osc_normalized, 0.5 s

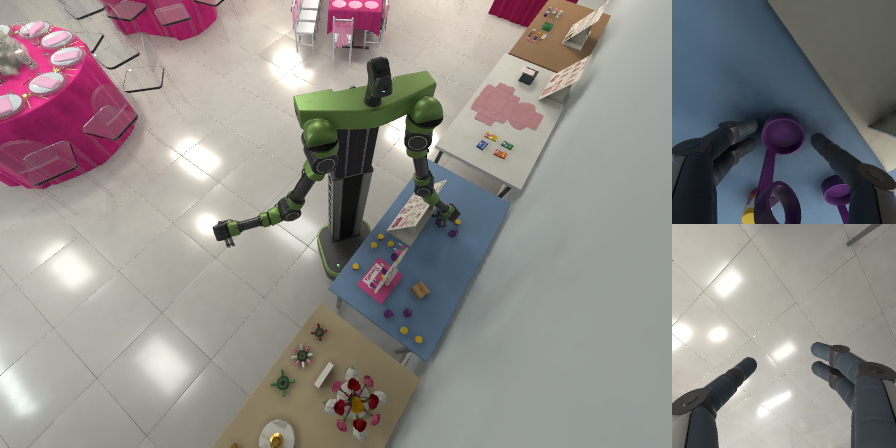R 51 -767 279, 0 -9 -100, 100 5 -1, 59, tips 0 -39 145, 12 37 146, -12 38 147. L 197 578 22, 2 9 -100, -99 16 0, 58, tips 0 38 146, 12 -37 146, -12 -37 147. Base. Camera 834 -403 1746, -43 15 -89, 29 96 2

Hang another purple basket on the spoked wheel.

[0.001, -0.001, -0.001, 0.000, 0.000, 0.000, 0.06, 0.000, 0.000, 0.000, 0.000, 0.000, 0.000, 0.000, 0.000, 0.000, -0.004, 0.002, -0.007, 0.000, 0.000, 0.000, 0.28, 0.000, -0.033, 0.000, 0.000, 0.060, 0.005, 0.000, 0.067, 0.000, 0.000, 0.000, 0.000]
